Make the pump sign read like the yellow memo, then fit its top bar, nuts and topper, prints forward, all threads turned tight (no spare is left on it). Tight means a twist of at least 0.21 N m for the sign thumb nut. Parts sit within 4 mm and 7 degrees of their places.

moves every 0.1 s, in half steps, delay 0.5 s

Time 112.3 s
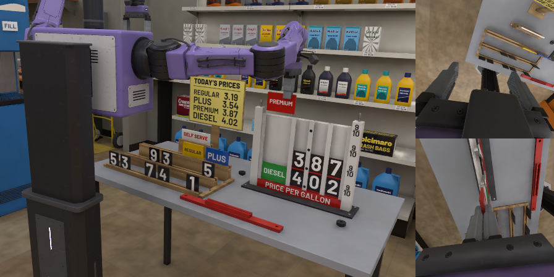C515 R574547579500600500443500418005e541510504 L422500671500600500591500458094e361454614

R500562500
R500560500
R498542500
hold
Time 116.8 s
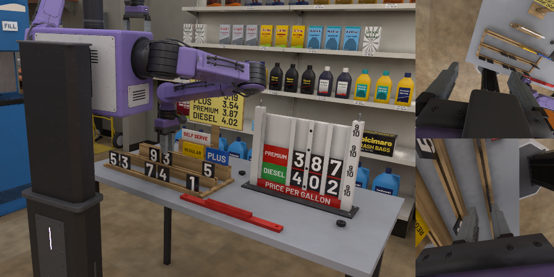C515 R463611587501600500443500418026e535531551 L422500671500600500591500458094e361454614

hold
R500502500
hold
hold
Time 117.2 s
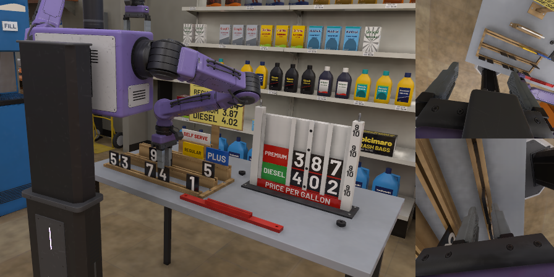C515 R463621587500600500443500418026e533537552 L422500671500600500591500458094e361454614

R498500498
R498500496500500500480
hold
hold
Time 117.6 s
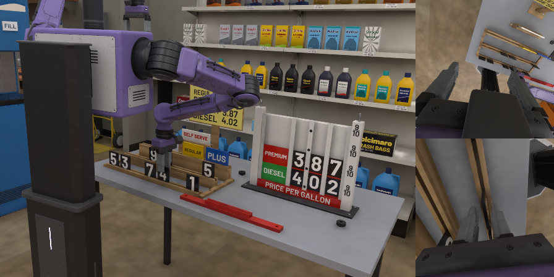C515 R463623587500600500443500418026e533538552 L422500671500600500591500458094e361454614

hold
R500496500500500500497
R500480500
R500456500
R500424500500500500506e512462499
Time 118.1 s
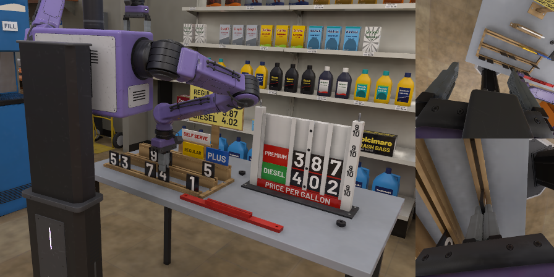C515 R462623586500600500443500418005e533538552 L422500671500600500591500458094e361454614

R504400500e518448494
R522382496e528436473
R547376491e535428446
R579386486e543430407
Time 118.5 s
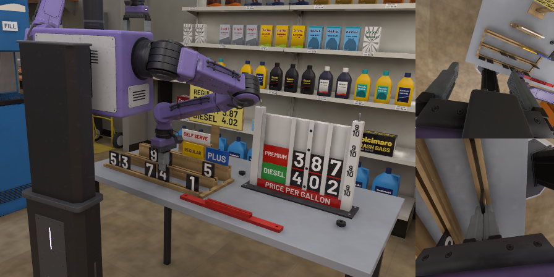C515 R462619586500600500443500418005e533536552 L422500671500600500591500458094e361454614

R605400482e542436375
R622416478e532450354
R634426475
R638434474
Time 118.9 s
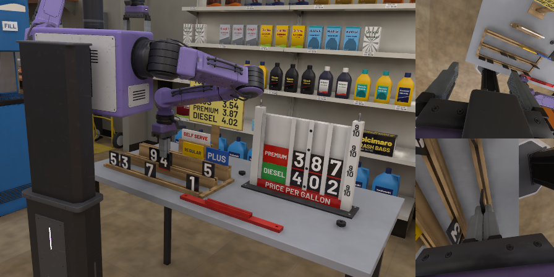C515 R465604586500600500443500418005e537527548 L422500671500600500591500458094e361454614

R640438474
R640438472
R640436470
R640432468
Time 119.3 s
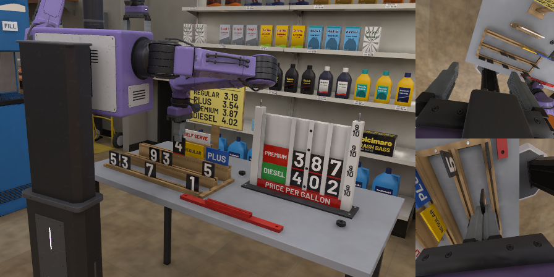C515 R482589583500600500443500418005e543518527 L422500671500600500591500458094e360454614

R637430464
R637428464
R635426463
R633426463
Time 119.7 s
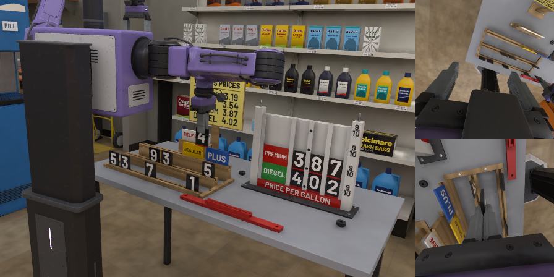C515 R504579579500600500443500418005e541515504 L422500671500600500591500458094e360453614

R633424461
R631422459
R631420459
R631420459
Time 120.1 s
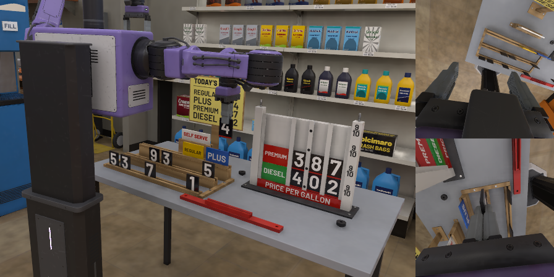C515 R525568574500600500443500418005e537515491 L422500671500600500591500458094e360453614

R631420459
R629422459
R631424459
R633428459
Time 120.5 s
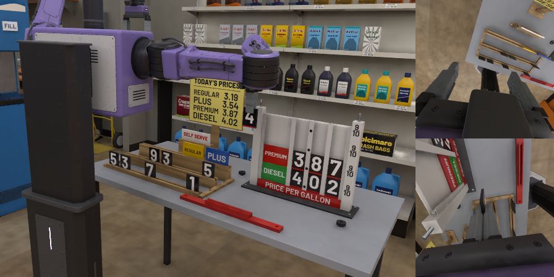C515 R546556568500600500443500418005e534515486 L422500671500600500591500458094e360453614

R635432459
R637438458
R639446460
R643464462
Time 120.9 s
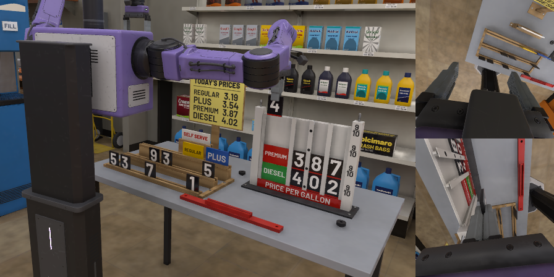C515 R566544562499600500443500418005e535514488 L422500671500600500591500458094e360453614

R643486464
R634514469e520482584
R618538474e516490585
R585560482
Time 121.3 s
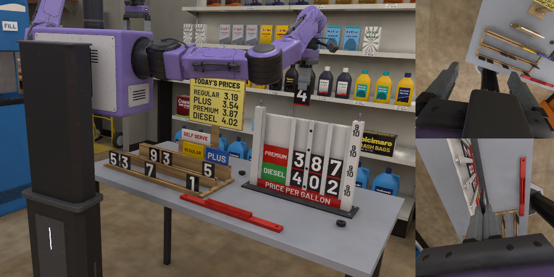C515 R590533555499600500443500418005e539511496 L422500671500600500591500458094e360453614

R555572489
R527570493
R512560497
R504540498
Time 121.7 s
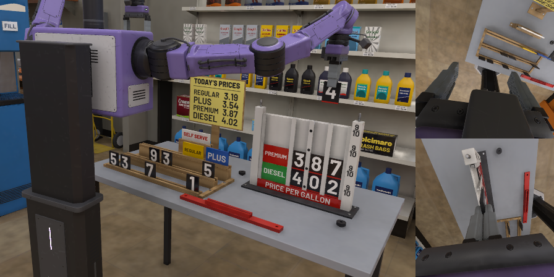C515 R608533551499600501443500418005e542508509 L422500671500600500591500458094e360454614

hold
hold
hold
hold
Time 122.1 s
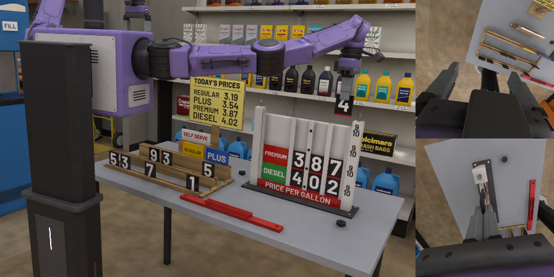C515 R615545550500600500443500418005e543509513 L422500671500600500591500458094e361454614

R498504500
R498512500
R498522500
R498530502
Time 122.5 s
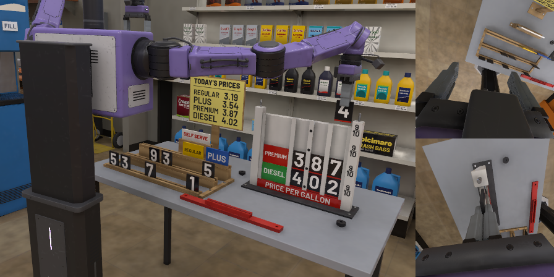C515 R615547550500600500443500418005e543510512 L422500671500600500591500458094e361454614

R500544500
R500554500
R500562500
R500560500
R500544500
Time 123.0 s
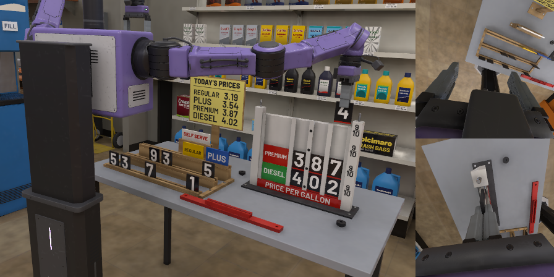C515 R615549550500600500443500418005e543511511 L422500671500600500591500458094e361454614

hold
hold
hold
hold
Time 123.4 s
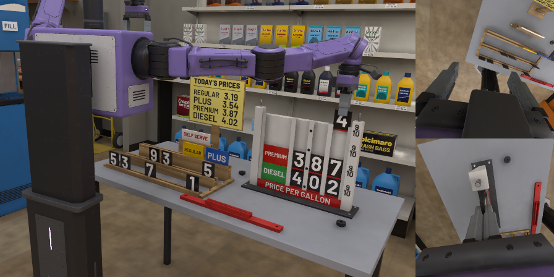C515 R615557550500600500443500418005e542513509 L422500671500600500591500458094e361454614

R500500498500500500521
hold
hold
R498498500
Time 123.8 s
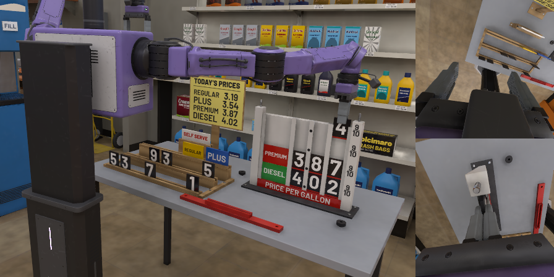C515 R615561550500600500443500418005e542513509 L422500671500600500591500458094e361454614

R498496500
R498478500
R496456502
R480430506
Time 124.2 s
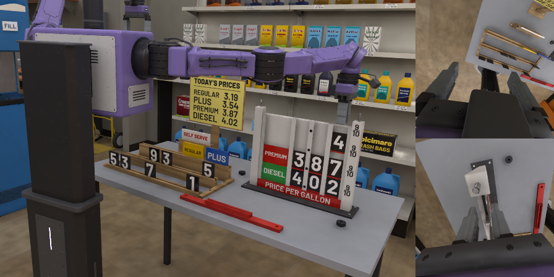C515 R615561550500600500443500418026e542513509 L422500671500600500591500458094e361454614

R457418512
R422428520
R390450527
R369486535
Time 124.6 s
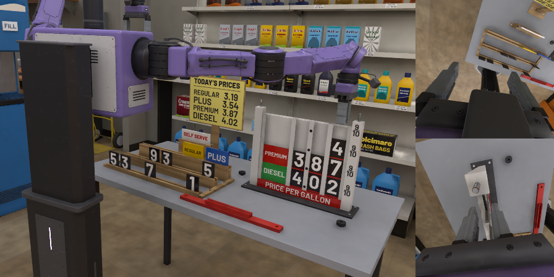C515 R615560550500600500443500418026e542513509 L422500671500600500591500458094e361454614

R359514540
R356538544
R358550546e477504446
R358558546e480500458
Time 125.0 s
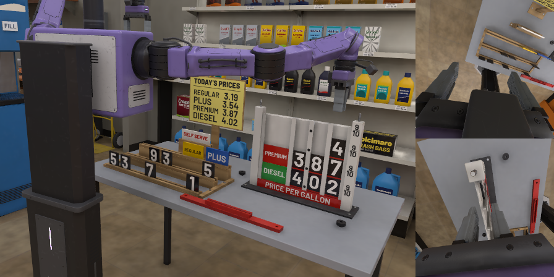C515 R608548552500600500443500418026e541511502 L422500671500600500591500458094e361454614

R360562546e485498469
R362566546e488500479
R364568545
R364570545
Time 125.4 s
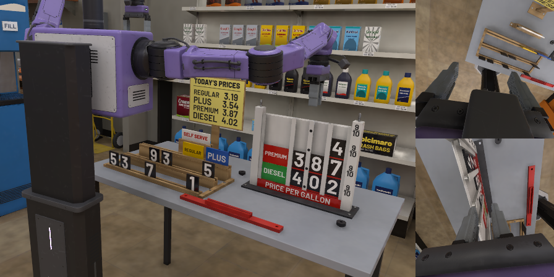C515 R587550558501600500443501418026e537513491 L422500670500600500591500458094e361454614

R366572545
R368572545
R368574545
R370576545
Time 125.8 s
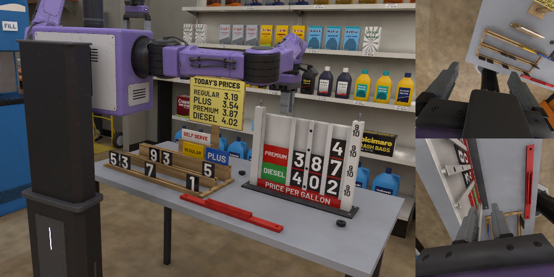C515 R565559565501600500443500418026e535513487 L422500671500600500591500458094e360453614

R374580545
R378584546e527516568
R384590544e526522578
R392598543e523530586
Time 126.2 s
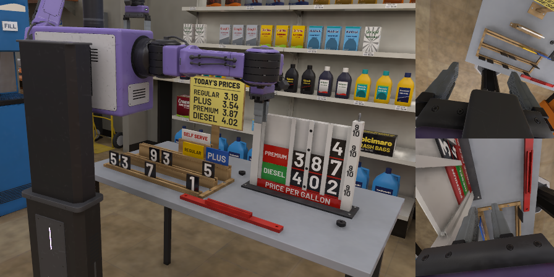C515 R545570572501600500443500418026e536513489 L422500671500600500591500458094e360453614

R399604540e521534590
R415608534e515540587
R432606529e508542580
R456600518e502540560
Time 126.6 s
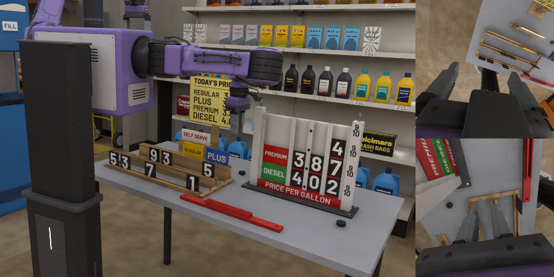C515 R525583579500600500443500418026e540515499 L422500671500600500591500458094e360453614

R477590510
R490576503
R498560500
R500538500
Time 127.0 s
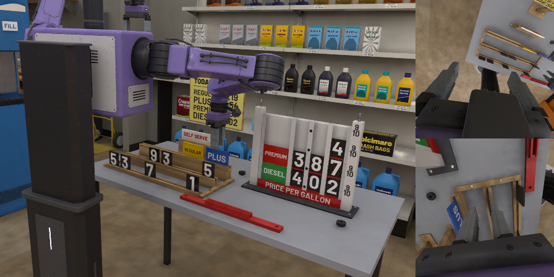C515 R510599585500600499443500418026e543521513 L422500671500600500591500458094e361454614

hold
hold
hold
hold
